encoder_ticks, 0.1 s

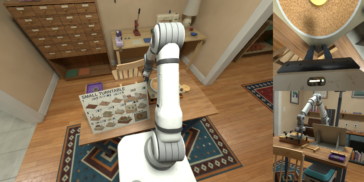R joints 7 39 101 0 40 116, 606 -72 901, 0 0 -100, -83 55 -1, 32. Torso joints 518. Base. Head -11 51. Camera -2 136 1546, 61 -11 -78, -18 -98 0
2132,2487,3193,2044,2508,3372,32,518,0,0,2048,1928,2633

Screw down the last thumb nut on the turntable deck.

2132,2487,3193,2043,2508,3376,35,518,0,0,2048,1928,2634
